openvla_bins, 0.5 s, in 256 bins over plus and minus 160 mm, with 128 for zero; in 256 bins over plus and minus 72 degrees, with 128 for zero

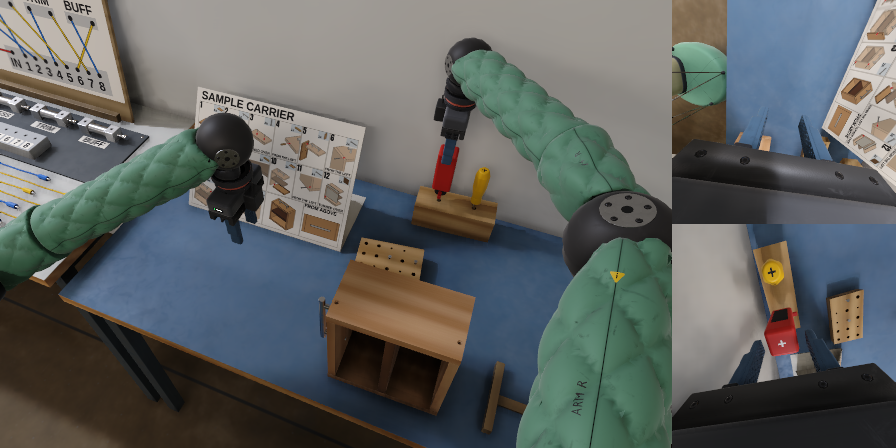R 247 -163 1056, 0 65 76, -30 73 -62, 58. L -173 6 912, 0 64 76, 38 -71 60, 44. Base. Camera 931, 0 -65 -76

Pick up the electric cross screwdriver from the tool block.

128 162 170 128 128 128 134 128 128 129 128 128 128 102 128 128 128
